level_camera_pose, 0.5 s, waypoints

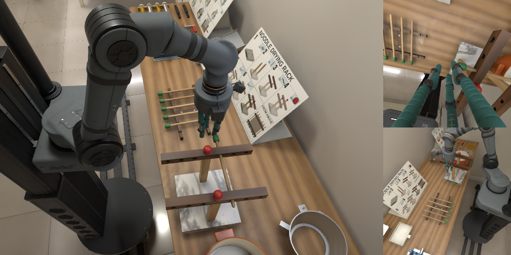R 74 668 461, 0 100 -1, 93 0 -36, 31. Base. Camera 900, 3 82 58, 100 -3 0
R518667365500600499593500464031 B500500500

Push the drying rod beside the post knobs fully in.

R519667362
